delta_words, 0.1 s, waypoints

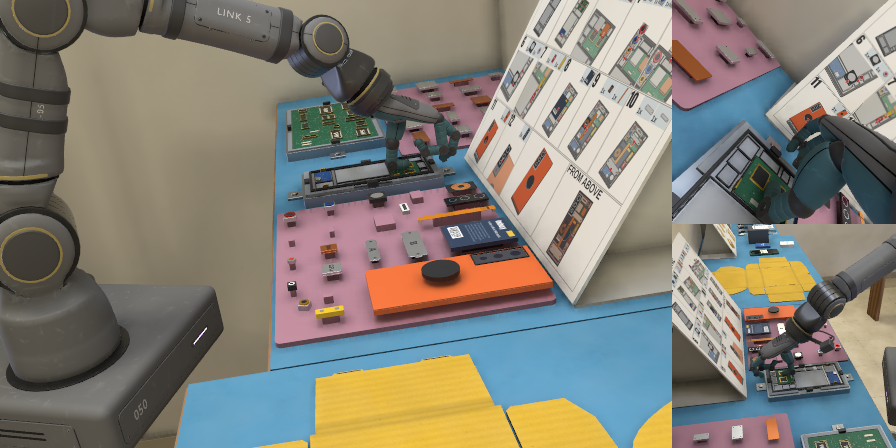R 72 334 935, 7 100 1, 100 -7 6, 25, tips 14 14 90, 13 66 91, 5 36 62. Base. Camera 352, -6 39 92, 99 14 0

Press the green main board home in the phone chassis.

R right 2 up 6 near 1 tipaway 0 open 1t500501500i500498500m500501499 B500501500
